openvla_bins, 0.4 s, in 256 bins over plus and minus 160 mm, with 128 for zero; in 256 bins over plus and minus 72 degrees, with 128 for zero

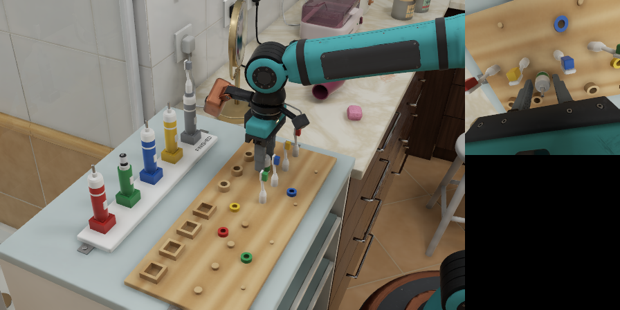R 70 11 1208, -1 82 58, -45 52 -73, 40. Camera 735, 1 -82 -58

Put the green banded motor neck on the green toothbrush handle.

128 129 128 128 128 128 93
